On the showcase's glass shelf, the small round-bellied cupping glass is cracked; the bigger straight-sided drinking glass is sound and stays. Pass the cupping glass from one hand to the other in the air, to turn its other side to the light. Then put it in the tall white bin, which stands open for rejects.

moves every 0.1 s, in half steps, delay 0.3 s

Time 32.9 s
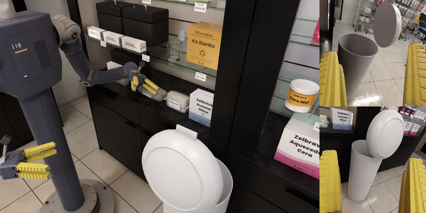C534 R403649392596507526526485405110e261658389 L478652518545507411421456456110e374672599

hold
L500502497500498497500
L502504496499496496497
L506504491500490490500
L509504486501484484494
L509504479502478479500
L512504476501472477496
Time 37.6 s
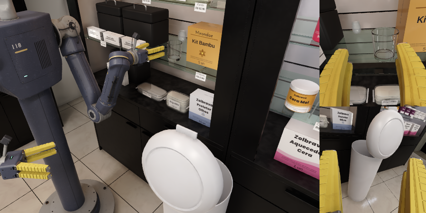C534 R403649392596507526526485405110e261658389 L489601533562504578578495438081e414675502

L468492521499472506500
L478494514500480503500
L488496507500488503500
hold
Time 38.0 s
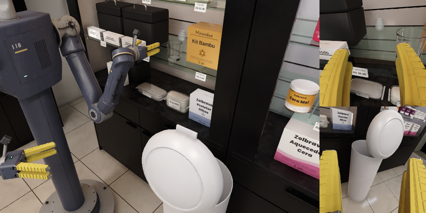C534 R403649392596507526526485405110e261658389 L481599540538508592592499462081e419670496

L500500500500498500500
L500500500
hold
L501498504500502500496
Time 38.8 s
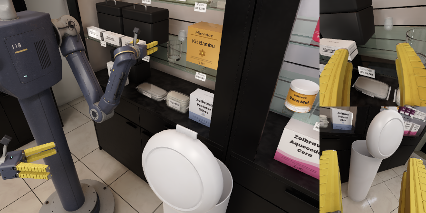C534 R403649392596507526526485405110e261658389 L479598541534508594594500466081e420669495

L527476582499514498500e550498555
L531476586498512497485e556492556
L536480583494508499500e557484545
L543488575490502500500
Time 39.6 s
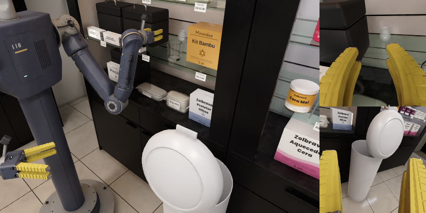C534 R403649392596507526526485405110e261658389 L492591571542515590591496458049e440664510

L556508556478486507500
L553508553479486508506
L550508548482488506500
L540506538485490503500
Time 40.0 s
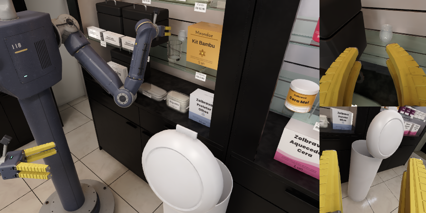C534 R403649392596507526526485405110e261658389 L502592581534528590594495466049e450656509

L526504526490494503500
L515502514492498503500
hold
hold
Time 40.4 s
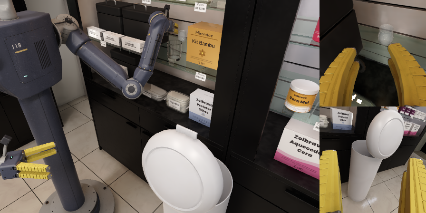C534 R403649392596507526526485405110e261658389 L512594591525540588597495475056e461645510

L500500500
hold
Le500496490
Le498482460
Le498466432
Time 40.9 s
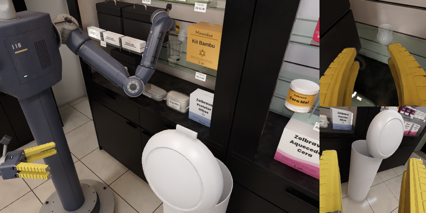C534 R403649392596507526526485405110e261658389 L513594592524542587597495475056e463642510

Le497454421
Le494448420
Le493444423
Le493438426
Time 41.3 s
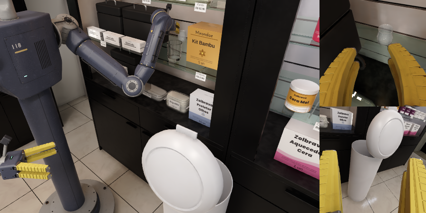C534 R403649392596507526526485405110e261658389 L513594592524543587597495475056e463638503

Le494434430
Le493428433
Le492422439
Le493418443
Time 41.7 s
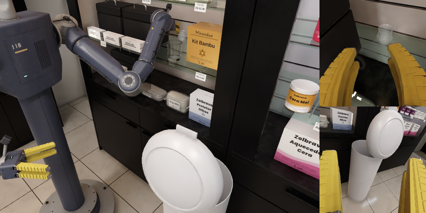C534 R403649392596507526526485405110e261658389 L513594592524543587597495475056e462623484

Le492414449
Le493412456
Le492410461
Le492406469
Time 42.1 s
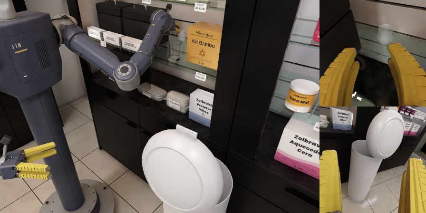C534 R403649392596507526526485405110e261658389 L513594592524543587597495475056e461611475

Le492406476
Le494430485
hold
hold
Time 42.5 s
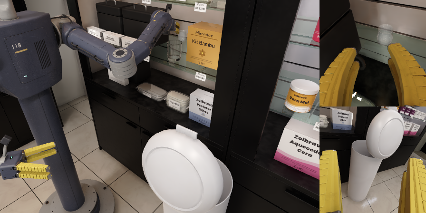C534 R403649392596507526526485405110e261658389 L513594592524542587597495475056e459592467

hold
L508504507497500500507
L515512517496500501514
L526522533491500504500
L535530541488502507521
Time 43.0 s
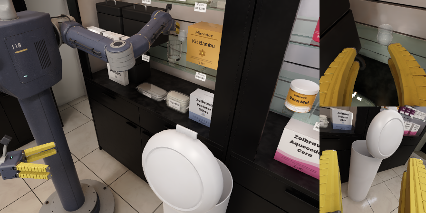C534 R403649392596507526526485405110e261658389 L513594592524542587597495475056e459583465

L541534549485504506500e548466559
L545536551483504507500
L545534551482504506500
L542536551484504505500
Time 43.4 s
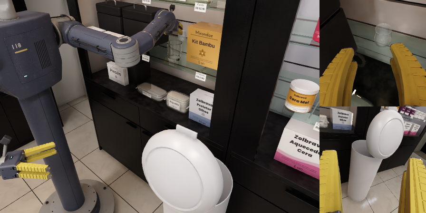C534 R403649392596507526526485405110e261658389 L518598598523548585597496475070e465581472

L534532547486504505500
L526526543491504504500
L518522539491502501500
L512518536
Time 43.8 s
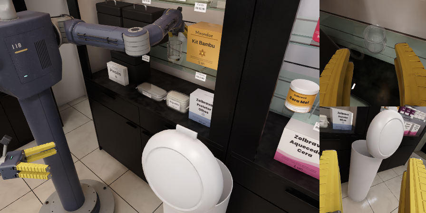C534 R403649392596507526527485405110e261658389 L527605608522558578596498474077e474576485

L509516536496500501500
L508518531496500501500e514492537
L506512525496502501500
L503506515
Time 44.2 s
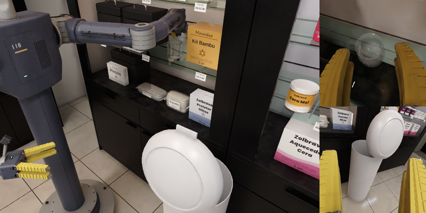C534 R403649392596507526526485405110e261658389 L531610617522563574596498473077e479574496

L501504509
hold
L500500500
hold
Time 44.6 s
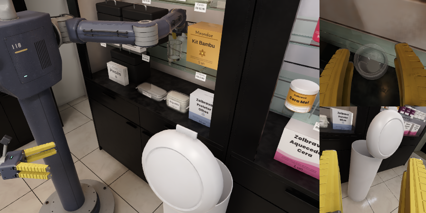C534 R403649392596507526526485405110e261658389 L532613622522565572596498472077e482573501

hold
hold
L500500500500500500472
hold
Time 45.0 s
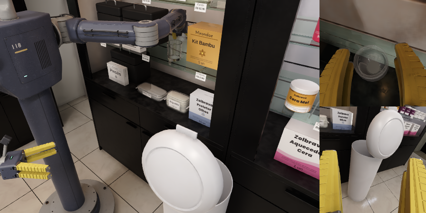C534 R403649392596507526526485405110e261658389 L532613622522565572596498472077e482573502

hold
hold
hold
hold
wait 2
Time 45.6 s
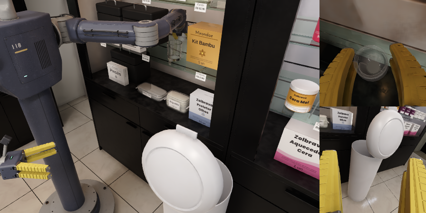C534 R403649392596507526526485405110e261658389 L532613622522565572596498472055e482573502

hold
hold
L500500500500500500491
hold
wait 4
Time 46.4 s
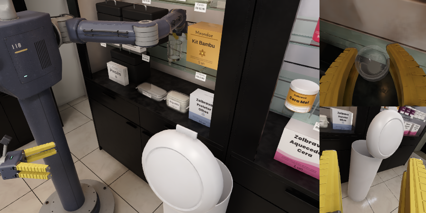C534 R403649392596507526526485405110e261658389 L532613622522565572596498472050e482573502

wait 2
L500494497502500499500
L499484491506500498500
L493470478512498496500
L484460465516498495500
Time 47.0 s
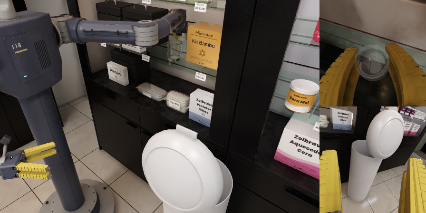C534 R403649392596507526526485405110e261658389 L532613622522565572596498472048e482573502

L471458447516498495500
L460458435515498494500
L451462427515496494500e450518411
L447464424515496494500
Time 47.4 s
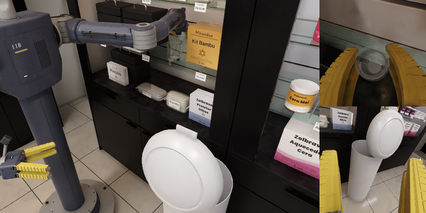C534 R403649392596507526526485405110e261658389 L531608618523560577596498472051e479575495

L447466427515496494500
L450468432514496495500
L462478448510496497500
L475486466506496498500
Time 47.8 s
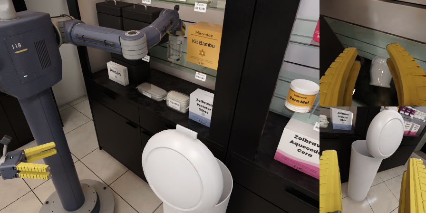C534 R403649392596507526526485405110e261658389 L521599604525550583596496473051e469578477

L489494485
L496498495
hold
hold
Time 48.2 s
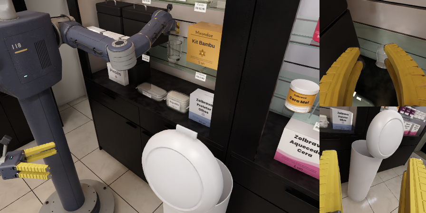C534 R403649392596507526526485405110e261658389 L513594593525543587597495475043e459583466

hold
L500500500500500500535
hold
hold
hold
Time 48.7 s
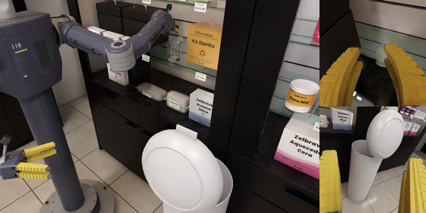C534 R403649392596507526526485405110e261658389 L513594592524543587597495476043e459584465

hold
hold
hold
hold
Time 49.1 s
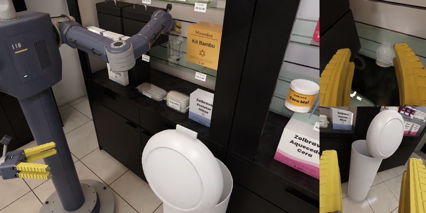C534 R403649392596507526526485405110e261658389 L513594592524543587597495476078e459584465

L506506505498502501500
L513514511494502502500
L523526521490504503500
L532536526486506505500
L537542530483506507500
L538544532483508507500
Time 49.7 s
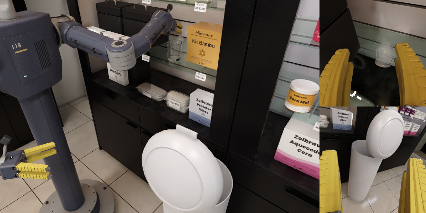C534 R403649392596507526526485405110e261658389 L515596593525545586597495475078e461582468

L532540531485506506500
L527536530488504504500
L520530527491504501500
L513526528494502502500
